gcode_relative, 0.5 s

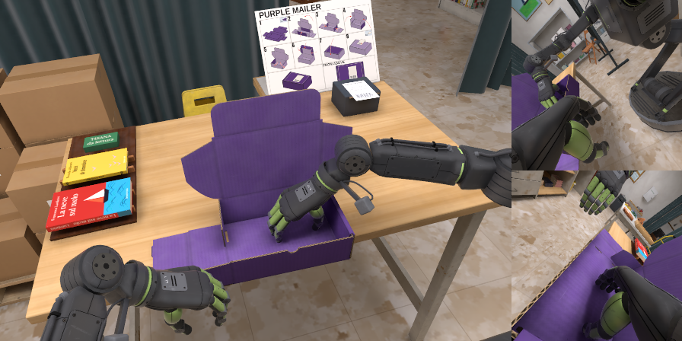R 485 116 817, 11 1 -99, 1 100 1, 71, tips 12 4 124, 20 91 125, 4 88 125, -13 89 122, -28 91 109. L 316 353 853, 1 -9 -100, -4 100 -9, 40, tips 15 -19 125, 21 -74 126, 4 -74 126, -13 -75 122, -28 -77 109. Base. Camera -28 311 1461, 75 -16 -64, -26 -96 -6

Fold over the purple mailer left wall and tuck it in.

T1 G91 G1 X0.2 Y0.2 Z-0.2 A0.0 B0.0 C0.0 S56.7
T1 M100 (thumb) -0.1 -1.3 0.3
T1 M100 (index) -0.1 0.9 0.3
T1 M100 (middle) -0.3 1.0 0.1
T2 G91 G1 X102.3 Y-5.1 Z-12.2 A-0.2 B-0.1 C-2.3 S39.9
